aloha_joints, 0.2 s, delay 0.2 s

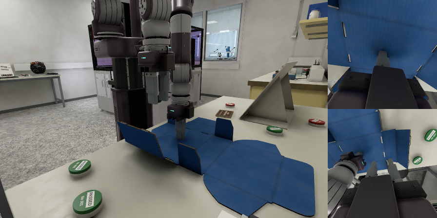R joints 2 31 36 93 0 19 -16, 428 -203 181, 1 0 -100, 24 -97 0, 34. L joints -40 81 2 81 -1 16 54, 386 -82 15, 0 1 -100, 24 -97 -1, 0. Torso joints 839. Base. Camera 809 -464 283, -77 57 -28, 59 80 -2
[-0.693, 1.420, 0.036, 1.412, -0.012, 0.277, 0.943, 0.00, 0.040, 0.545, 0.628, 1.624, 0.006, 0.335, -0.286, 0.36, 0.839, 0.000, 0.000, 0.000]

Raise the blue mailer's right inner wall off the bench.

[-0.693, 1.440, 0.037, 1.397, -0.011, 0.273, 0.941, 0.00, 0.045, 0.534, 0.632, 1.637, 0.007, 0.333, -0.291, 0.36, 0.838, 0.000, 0.000, 0.000]
